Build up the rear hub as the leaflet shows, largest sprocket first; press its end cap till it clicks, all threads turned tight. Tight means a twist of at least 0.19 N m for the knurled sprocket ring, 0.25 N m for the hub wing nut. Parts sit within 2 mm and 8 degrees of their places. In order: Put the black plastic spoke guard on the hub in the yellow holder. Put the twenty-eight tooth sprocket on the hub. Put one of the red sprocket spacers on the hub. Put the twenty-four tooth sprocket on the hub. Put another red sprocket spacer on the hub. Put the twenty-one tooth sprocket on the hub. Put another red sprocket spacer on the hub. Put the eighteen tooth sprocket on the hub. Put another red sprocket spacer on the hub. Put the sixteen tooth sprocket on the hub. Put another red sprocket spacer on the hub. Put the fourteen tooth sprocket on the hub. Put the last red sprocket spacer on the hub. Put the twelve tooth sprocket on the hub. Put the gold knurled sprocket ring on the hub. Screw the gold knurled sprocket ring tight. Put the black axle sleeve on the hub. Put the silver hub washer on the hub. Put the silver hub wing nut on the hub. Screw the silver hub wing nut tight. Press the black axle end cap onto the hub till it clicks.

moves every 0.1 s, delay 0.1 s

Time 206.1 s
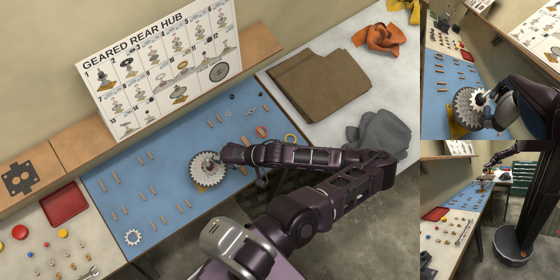C567 R508825369473596507408472527008t515525590i514555592m506537563r492534555l482533550e602770344

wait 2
Rt500498504i500503505m499500503
Rt500488511i498514512m499502517
Rt500475514i502526513m498519535
Rt499472509i504526507m499546537
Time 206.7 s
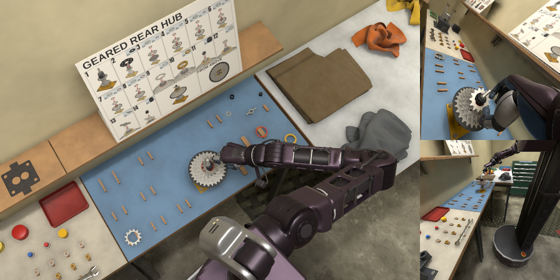C567 R508825369473596507408473527014t515522595i514560598m505536568r492534555l482533550e602770344

Rt498477502i505517501m501545524
Ri504508499m502533507
Rt499494499i503504499m502515500
hold
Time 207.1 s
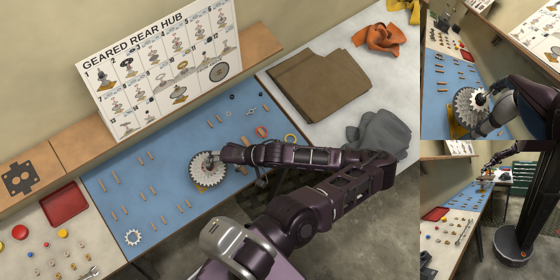C567 R508825369473596507408473527080t514492604i518587605m505583606r492534555l482533550e603770344

Rt499502501i501498501m500499500
R495498501t499512501i500488501m500489500
R490495504498500499500m500489500
R481495508496500497500t500510500i500490499m500489499
